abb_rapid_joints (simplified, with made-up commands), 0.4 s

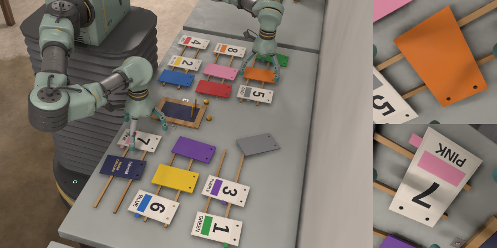R joints 82 70 -95 140 -133 101 129, 313 -298 47, 0 0 -100, -2 100 0, 136, tips 0 -76 147, 66 38 147, -66 38 147. L joints 77 21 -74 63 -145 116 93, 618 162 45, -1 0 -100, -3 100 0, 137, tips 0 76 146, 66 -38 147, -66 -38 147. Torso joints 270. Base. Camera 717 -1149 968, -21 69 -69, 95 30 2
T_ROB_R: MoveAbsJ [81.8,69.9,-95.0,140.2,-133.0,101.0,128.8], v10, fine, tool0;
T_ROB_R: g_MoveTo 136.3;
T_ROB_R: Set_thumb [0.0,-76.3,146.7];
T_ROB_R: Set_index [66.1,37.9,146.7];
T_ROB_R: Set_middle [-65.8,37.7,146.7];
T_ROB_L: MoveAbsJ [76.7,20.7,-73.8,63.1,-144.8,116.0,93.1], v10, fine, tool0;
T_ROB_L: g_MoveTo 137.0;
T_ROB_L: Set_thumb [0.0,76.4,146.5];
T_ROB_L: Set_index [66.2,-38.5,146.7];
T_ROB_L: Set_middle [-66.2,-38.5,146.7];
Set_torso [269.8];
Set_base [0.0,0.0,0.0];

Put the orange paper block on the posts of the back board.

T_ROB_R: g_MoveTo 136.5;
T_ROB_R: Set_thumb [0.0,-76.4,146.8];
T_ROB_R: Set_index [66.2,38.5,146.8];
T_ROB_R: Set_middle [-65.8,38.5,146.8];
T_ROB_L: MoveAbsJ [73.6,20.8,-73.0,63.6,-145.6,112.9,94.8], v60, fine, tool0;
T_ROB_L: g_MoveTo 106.0;
T_ROB_L: Set_thumb [0.0,62.1,146.6];
T_ROB_L: Set_index [51.1,-28.9,147.0];
T_ROB_L: Set_middle [-51.1,-28.9,147.0];
Set_base [0.0,0.1,0.0];
